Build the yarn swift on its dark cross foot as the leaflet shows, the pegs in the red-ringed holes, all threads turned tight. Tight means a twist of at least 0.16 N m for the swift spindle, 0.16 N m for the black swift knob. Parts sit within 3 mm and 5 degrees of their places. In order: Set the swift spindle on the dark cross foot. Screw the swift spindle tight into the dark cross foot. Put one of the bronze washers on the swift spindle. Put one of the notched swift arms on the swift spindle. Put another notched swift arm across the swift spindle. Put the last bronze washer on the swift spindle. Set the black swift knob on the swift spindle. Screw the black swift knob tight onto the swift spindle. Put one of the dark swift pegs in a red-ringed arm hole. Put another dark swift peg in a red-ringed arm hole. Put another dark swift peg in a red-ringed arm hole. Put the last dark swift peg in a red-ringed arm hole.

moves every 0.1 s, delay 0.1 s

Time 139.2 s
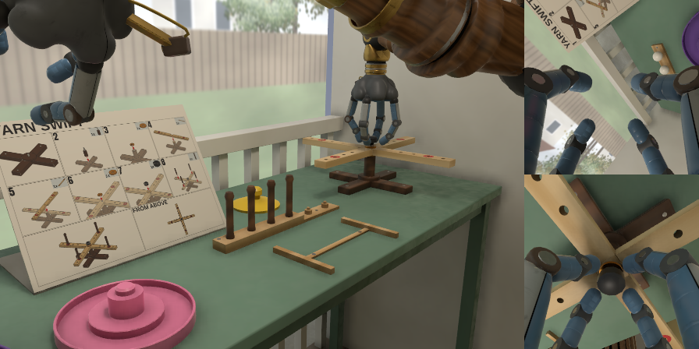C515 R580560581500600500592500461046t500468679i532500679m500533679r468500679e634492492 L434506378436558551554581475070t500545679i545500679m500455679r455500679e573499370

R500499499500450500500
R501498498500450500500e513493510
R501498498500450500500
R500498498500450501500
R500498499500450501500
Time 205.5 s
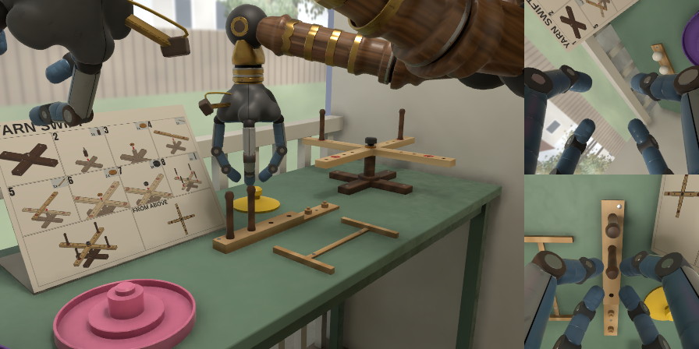C515 R493560478500600500498500600034t500473679i527500679m500527679r473500679e590502441 L433507378436558551554581475070t500545679i545500679m500455679r455500679e573499370

R502500501
R502500501
hold
hold
R501501500
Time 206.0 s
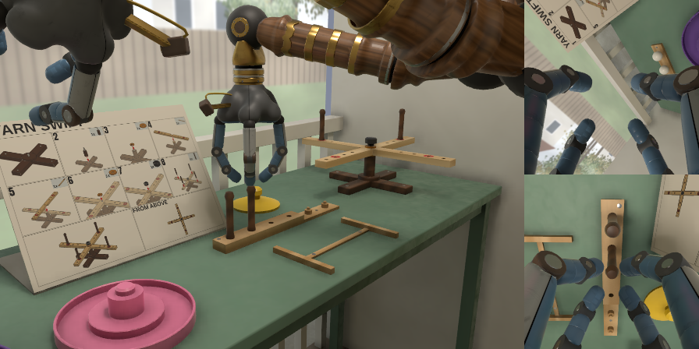C515 R494560478500600500498500600034t500473679i527500679m500527679r473500679e590502441 L434507378436558551554581475070t500545679i545500679m500455679r455500679e573499370

R502512501
R503523502e502501498
R503531501e502501498
R502533500e501500500
R502529500500500501500e501500500
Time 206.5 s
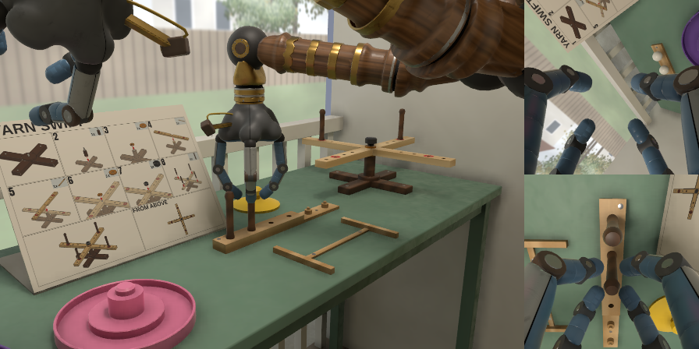C515 R494573479501600500498500600034t500473679i527500679m500527679r473500679e591502441 L434506378436558551554581475070t500545679i545500679m500455679r455500679e573500370

R501522500
R501511499
R502502500
hold
hold
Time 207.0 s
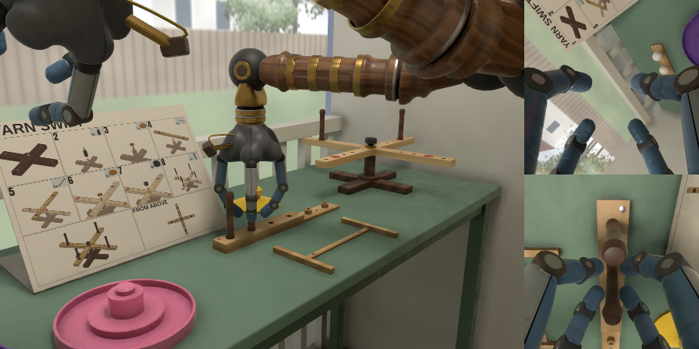C515 R494579479500600500498500600034t500473679i527500679m500527679r473500679e591502441 L434507378436558551554581475070t500545679i545500679m500455679r455500679e573500370

Rt500502500i497500500m500497500r503500500
Rt500504500i495500500m500495500r505500500
Rt500504500i495500500m500494500r505500500
Rt500504500i495500500m500494500r506500500
Rt500504501i495500500m500494500r506500500
Rt500504501i495500500m500494500r506500500
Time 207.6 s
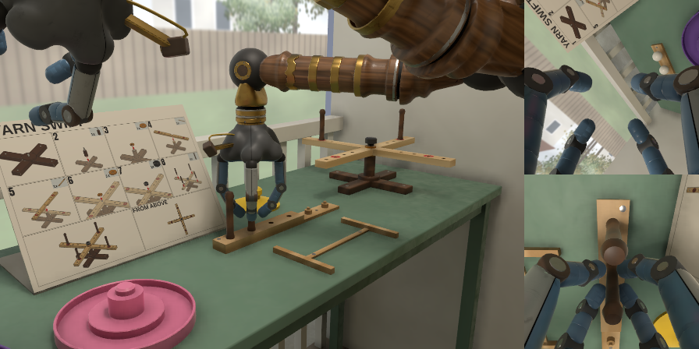C515 R494579479500600500498500600022t500478679i521500679m500520679r479500679e592502441 L434507378436558551554581475070t500545679i545500679m500455679r455500679e573500370

R501500500t500505500i494500500m500494500r506500500
Rt500506499i494500499m500494499r506500499
Rt500506499i494500499m500493499r506500499
Rt500502499i497500498m500496498r504500498
Rt500503497i493500496m500492495r507500496
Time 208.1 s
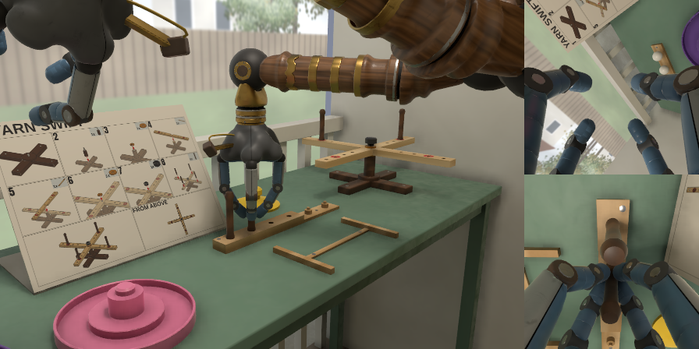C515 R494579479500600500498500600011t500484680i516500680m500515681r485500680e591502441 L434507378436558551554581475070t500545679i545500679m500455679r455500679e573500370

hold
R501497500m500494496
R501487500i494500497
R502476500
R510468505500498500500
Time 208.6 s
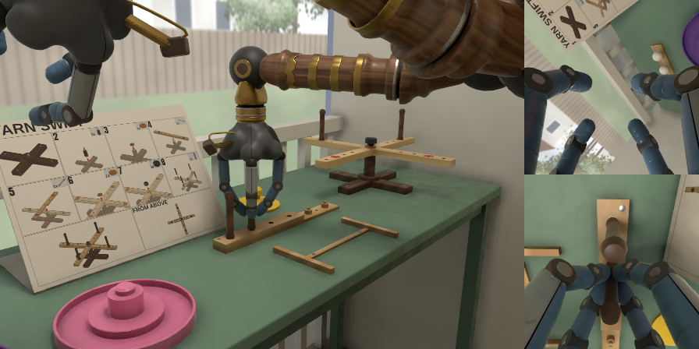C515 R494575479500600500498500600011t500484678i515500679m500514679r486500679e592502441 L433507378436558551554581475070t500545679i545500679m500455679r455500679e573500370

R520465512500497500500
R534474520499495499500
R543485527499494499500
R547491530500494499500
R548492530500493499500
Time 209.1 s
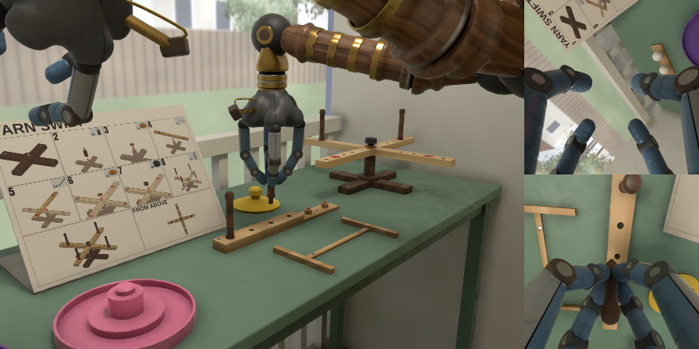C515 R510562488499600500490500599011t500484678i515500679m500514679r486500679e606505445 L434507378436558551554581475070t500545679i545500679m500455679r455500679e573500370

R548492529500493500500
R547491529500494499500
R547491528500493499500
R546491528500493499500
R547491529500494499500
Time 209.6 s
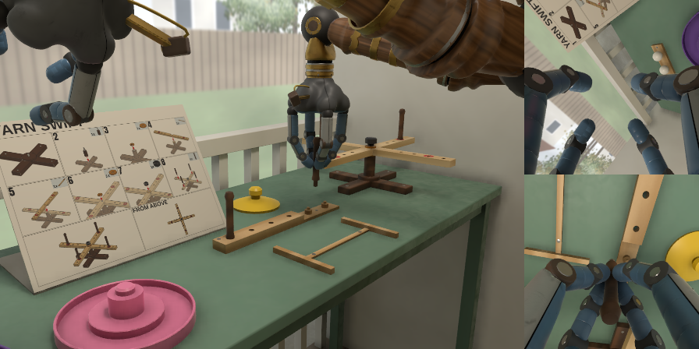C515 R536557504499600500477500597011t500484678i515500679m500514679r486500679e623505448 L434506378436558551554581475070t500545679i545500679m500455679r455500679e573500370

R546491529500494500500e523498505
R546491528500493500500e522498505
R546491528500493499500e518498503
R547491528500494499500
R546491528500494500500
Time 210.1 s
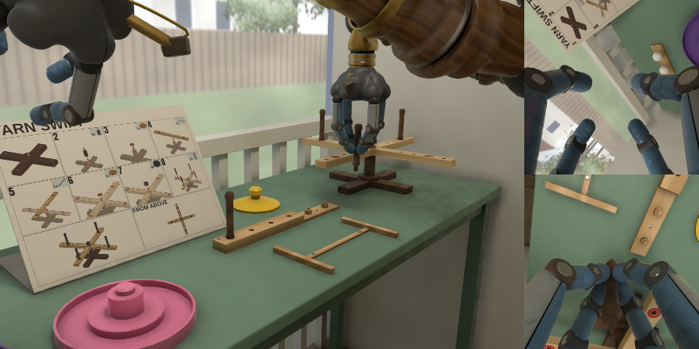C515 R561552520500600500464500593011t500484678i515500679m500514679r486500679e635504449 L434506378436558551554581475070t500545679i545500679m500455679r455500679e573500370

R546491527500493500500
R546490527501493499500
R546490528501493499500e505499503
R545491528500494499500e501499505
R545491528500494499500e496500505
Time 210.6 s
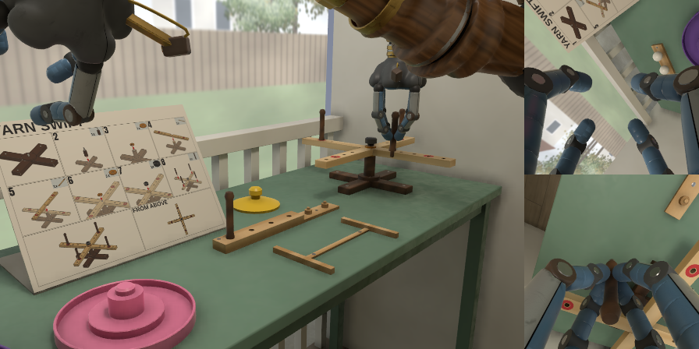C515 R586547536499600499452500588011t500484678i515500679m500514679r486500679e638504450 L434506378436558551554581475070t500545679i545500679m500455679r455500679e573499370

R545491527501493499500e492501505
R542494525501494500500e490502506
R537497522501495499500e491501508
R526504515501496499500e496500506
R514513508
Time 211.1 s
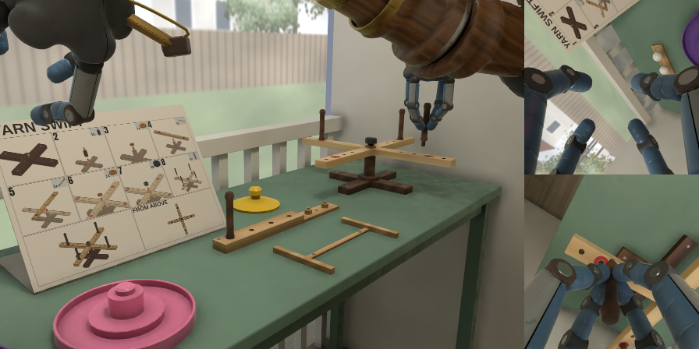C515 R609545549499600499443500582011t500484678i515500679m500514679r486500679e634504453 L434506378436558551554581475070t500545679i545500679m500455679r455500679e573500370

R505513502t500503499i493501497m499495498
hold
hold
hold
R500499499
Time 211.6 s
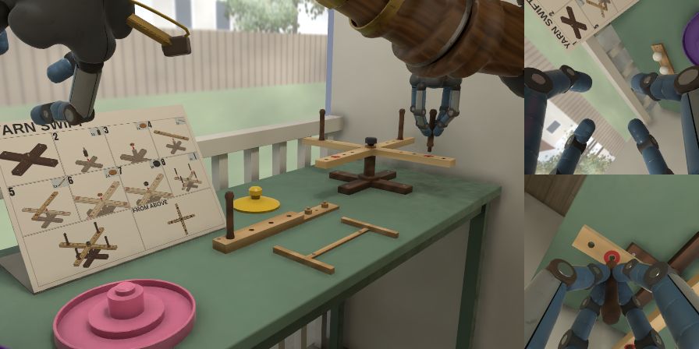C515 R611549551500600500442500581011t500484679i515500679m500514680r485500679e635504453 L434506378436558551554581475070t500545679i545500679m500455679r455500679e573500370

hold
R500501499
R500505498
R500508498
R500509498
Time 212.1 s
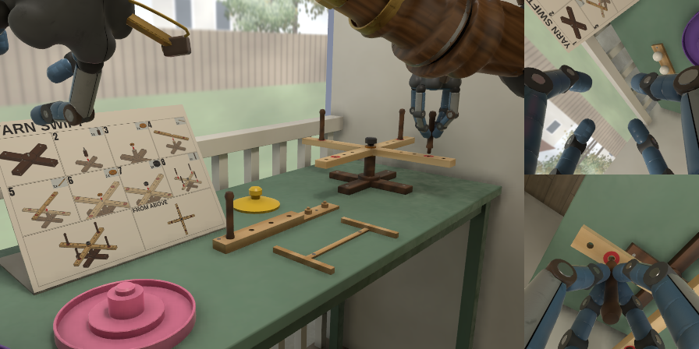C515 R611551551500600500442500582011t500484679i515500679m500514680r485500679e636504452 L434506378436558551554581475070t500545679i545500679m500455679r455500679e573500370

R500508499
R500508499
R500507498
Ri493500496m501494497r507500496
R500500499
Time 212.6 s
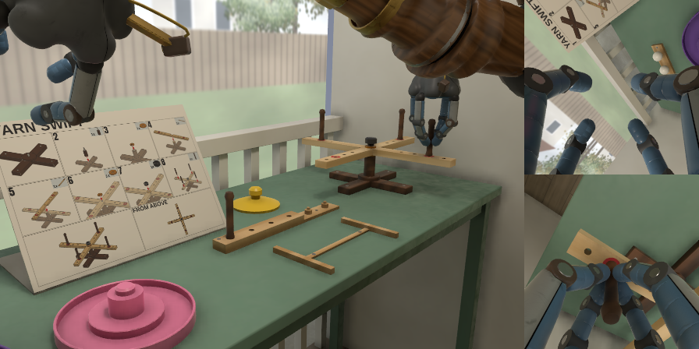C515 R611556551500600500442500582011t500484679i515500679m500514680r485500679e637504452 L434506378436558551554581475070t500545679i545500679m500455679r455500679e573500370

R500499499
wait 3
R500498498
hold
R500499498
hold
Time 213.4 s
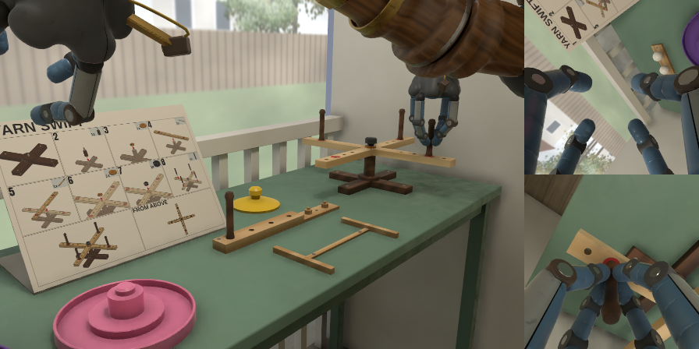C515 R611555551500600500442500582011t500484679i515500679m500514679r486500679e637504452 L434506378436558551554581475070t500545679i545500679m500455679r455500679e573500370

R500499498
Ri494500497m500495497r506500497
Rt500501500i497500499m500498499r503500499
Rt500499500i501500500m500501500r499500500
Rm500501500
Rt500498500i502500500m500502500r498500500
Rt500498500i502500500m500502500r498500500
Rt500496500i504500500m500504500r496500500
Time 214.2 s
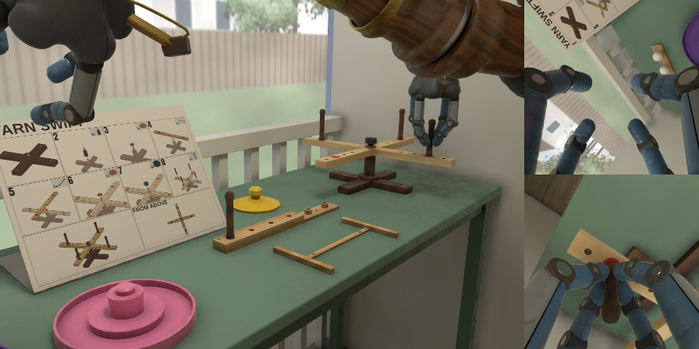C515 R611556551500600500442500582015t500481679i518500679m500516680r483500680e637504452 L434506378436558551554581475070t500545679i545500679m500455679r455500679e573500370

Rt500491500i509500500m500511500r490500500
Rt500493500
Ri506500500m500507500r493500500
hold
hold
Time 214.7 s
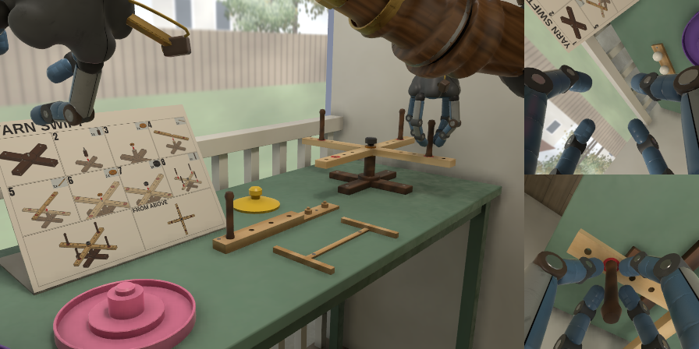C515 R611555551500600500442500582034t500473679i526500679m500526679r473500679e637504452 L434506378436558551554581475070t500545679i545500679m500455679r455500679e573500370

hold
hold
R500487499
R500474499501500500500
R500468498505500500500e514497499
R501466497510500501500e534494494
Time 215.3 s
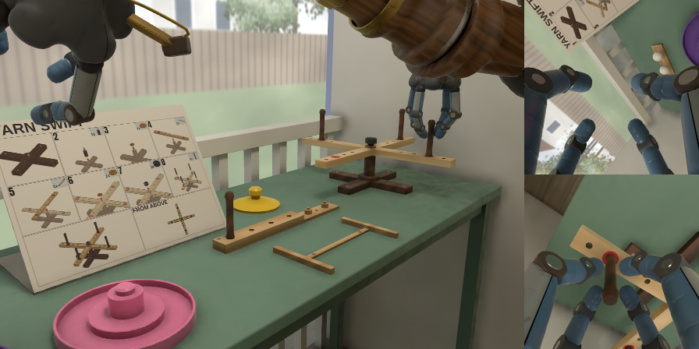C515 R610547551500600503442497581034t500473679i527500679m500527679r473500679e638503452 L434506378436558551554581475070t500545679i545500679m500455679r455500679e573499370

R501465495512500502500e535494489
R491470489513501503500e533493483
R480477482514503504500
R470488476514504506500
R462499472513504508500
